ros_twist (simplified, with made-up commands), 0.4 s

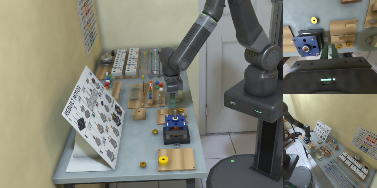R 453 -199 108, 0 0 -100, -72 -69 0, 11. Base. Camera 1355 616 826, -58 -66 -47, -71 70 -9

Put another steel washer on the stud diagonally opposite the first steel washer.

twist: {linear: {x: 0.146, y: 0.089, z: 0.114}, angular: {x: 0.00, y: 0.00, z: 0.00}}
gripper: {position: 0.007}
cmd_vel: {linear: {x: 0.000, y: 0.000}, angular: {z: 0.000}}
